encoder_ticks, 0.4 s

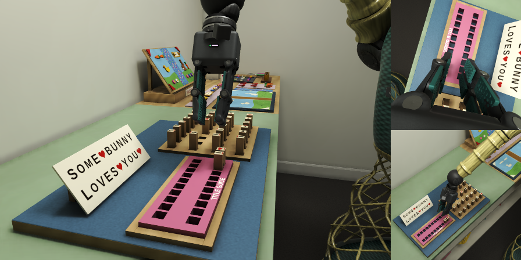R joints 141 -4 33 96 -2 -28 -37, 753 192 904, 17 40 -90, 90 -43 -2, 26. Torso joints 461. Camera 866 703 1036, -16 -94 -30, -99 16 1
3651,1999,2425,3136,2028,1725,1626,26,461

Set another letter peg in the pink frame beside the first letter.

3640,2096,2382,3155,1984,1703,1560,26,461
